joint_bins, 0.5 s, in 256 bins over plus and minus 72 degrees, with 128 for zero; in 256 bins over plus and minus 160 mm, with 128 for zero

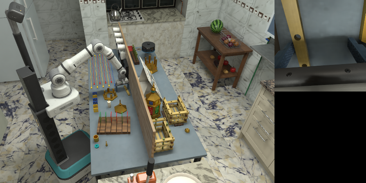R joints 13 58 94 0 28 -81, 610 -130 15, -1 0 -100, -92 38 1, 107. Torso joints 600. Base. Camera -420 -1439 1369, 53 56 -64, 73 -68 0

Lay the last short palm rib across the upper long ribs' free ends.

128 128 128 128 128 128 92 128 128 128 128
